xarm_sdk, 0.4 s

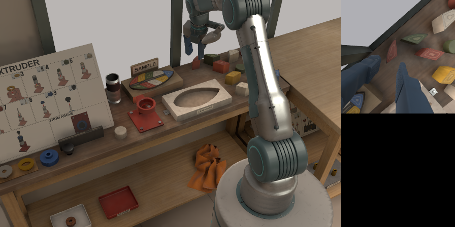R 568 -387 86, 2 -16 -99, -98 -18 1, 36. Base. Camera -193 740 1049, 45 -56 -69, -77 -64 2
arm.set_servo_cartesian([567.9, -387.1, 86.2, 179.5, -9.3, -79.8])
arm.set_gripper_position(342)
base.move(0.0, 0.0, 0.0)

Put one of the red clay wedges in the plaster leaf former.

arm.set_servo_cartesian([576.0, -411.9, 83.8, 179.9, -14.5, -80.7])
